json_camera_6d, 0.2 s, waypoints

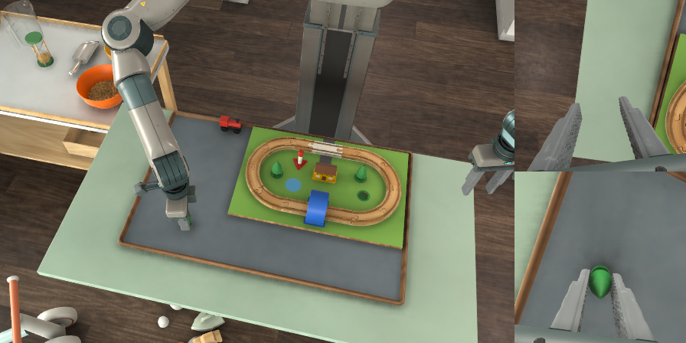R -198 135 1304, 1 54 84, -4 -84 54, 29. L 566 44 1205, 0 55 84, -100 7 -4, 52. Base. Camera 1203, -1 -55 -84
{"right": {"position": [-0.198, 0.135, 1.304], "rotation": [-0.999, 0.038, -0.014, -0.039, -0.838, 0.545], "gripper": 0.029}, "left": {"position": [0.566, 0.044, 1.205], "rotation": [0.076, 0.834, -0.546, -0.997, 0.066, -0.038], "gripper": 0.052}, "base": [0.000, 0.000, 0.000]}

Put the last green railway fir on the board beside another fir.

{"right": {"position": [-0.189, 0.125, 1.292], "rotation": [-0.999, 0.034, -0.018, -0.038, -0.836, 0.547], "gripper": 0.023}, "left": {"position": [0.566, 0.044, 1.205], "rotation": [0.077, 0.843, -0.532, -0.997, 0.066, -0.040], "gripper": 0.052}, "base": [0.000, 0.000, 0.000]}
